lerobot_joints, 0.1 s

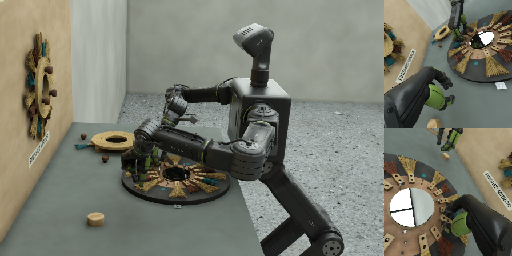R joints 73 36 -81 131 51 -73 50, 369 -16 889, 0 0 -100, 71 70 0, 11, tips 15 33 124, 23 59 125, 6 60 125, -10 42 56, -22 42 51. L joints 86 74 -82 106 113 -64 -40, 430 279 942, 0 0 -100, -38 93 0, 20, tips 15 -29 124, 24 -64 125, 6 -65 125, -10 -41 66, -21 -39 59. Torso joints 365. Base. Camera 382 1677 1580, -7 -95 -31, -100 6 6
{"right_j1.pos": 73.1, "right_j2.pos": 36.5, "right_j3.pos": -80.9, "right_j4.pos": 130.7, "right_j5.pos": 51.3, "right_j6.pos": -73.1, "right_j7.pos": 49.9, "right_grip.pos": 11, "right_thumb_x.pos": 15.1, "right_thumb_y.pos": 33.3, "right_thumb_z.pos": 123.9, "right_index_x.pos": 23.4, "right_index_y.pos": 59.1, "right_index_z.pos": 125.2, "right_middle_x.pos": 6.0, "right_middle_y.pos": 59.5, "right_middle_z.pos": 125.0, "right_ring_x.pos": -10.0, "right_ring_y.pos": 42.5, "right_ring_z.pos": 56.2, "right_little_x.pos": -21.6, "right_little_y.pos": 41.7, "right_little_z.pos": 51.3, "left_j1.pos": 85.8, "left_j2.pos": 74.4, "left_j3.pos": -82.2, "left_j4.pos": 106.5, "left_j5.pos": 113.1, "left_j6.pos": -64.2, "left_j7.pos": -40.4, "left_grip.pos": 21, "left_thumb_x.pos": 14.6, "left_thumb_y.pos": -29.3, "left_thumb_z.pos": 124.3, "left_index_x.pos": 23.5, "left_index_y.pos": -64.4, "left_index_z.pos": 125.3, "left_middle_x.pos": 6.4, "left_middle_y.pos": -64.7, "left_middle_z.pos": 125.1, "left_ring_x.pos": -9.8, "left_ring_y.pos": -40.6, "left_ring_z.pos": 65.8, "left_little_x.pos": -21.3, "left_little_y.pos": -38.7, "left_little_z.pos": 59.4, "t1.pos": 365.0, "forward.pos": 0.0, "left.pos": 0.0, "turn_left.pos": 0.0}

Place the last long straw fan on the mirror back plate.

{"right_j1.pos": 72.8, "right_j2.pos": 36.6, "right_j3.pos": -81.0, "right_j4.pos": 130.5, "right_j5.pos": 50.8, "right_j6.pos": -72.8, "right_j7.pos": 49.9, "right_grip.pos": 0, "right_thumb_x.pos": 17.1, "right_thumb_y.pos": 49.3, "right_thumb_z.pos": 118.5, "right_index_x.pos": 22.0, "right_index_y.pos": 50.2, "right_index_z.pos": 122.2, "right_middle_x.pos": 5.6, "right_middle_y.pos": 52.0, "right_middle_z.pos": 121.9, "right_ring_x.pos": -10.5, "right_ring_y.pos": 42.0, "right_ring_z.pos": 56.6, "right_little_x.pos": -21.2, "right_little_y.pos": 41.7, "right_little_z.pos": 51.3, "left_j1.pos": 85.8, "left_j2.pos": 74.4, "left_j3.pos": -82.2, "left_j4.pos": 106.4, "left_j5.pos": 113.1, "left_j6.pos": -64.2, "left_j7.pos": -40.5, "left_grip.pos": 21, "left_thumb_x.pos": 14.8, "left_thumb_y.pos": -29.9, "left_thumb_z.pos": 124.3, "left_index_x.pos": 23.7, "left_index_y.pos": -64.1, "left_index_z.pos": 125.5, "left_middle_x.pos": 6.6, "left_middle_y.pos": -64.2, "left_middle_z.pos": 125.7, "left_ring_x.pos": -9.8, "left_ring_y.pos": -40.6, "left_ring_z.pos": 65.9, "left_little_x.pos": -21.3, "left_little_y.pos": -38.6, "left_little_z.pos": 59.3, "t1.pos": 365.0, "forward.pos": 0.0, "left.pos": 0.0, "turn_left.pos": 0.0}
